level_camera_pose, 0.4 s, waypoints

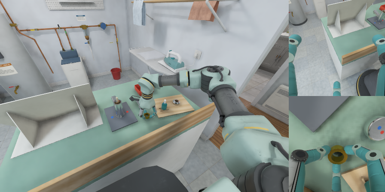R 15 532 472, -1 100 -1, 69 1 73, 33, tips 0 -23 146, 21 13 146, -23 12 146. L -533 225 -125, -11 51 86, 85 -40 35, 142, tips 0 82 147, 71 -41 147, -71 -41 147. Base. Head -25 39. Camera 556, 0 63 78, 100 0 0
R504633368499600499569501573033t500500500i500500500m500500500 L367556219489551586585460535142t500500500i500500500m500500500 B500500500 E500500

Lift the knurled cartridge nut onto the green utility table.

R504635368499600500569501573018t500515494i479490489m523490488 B500501500
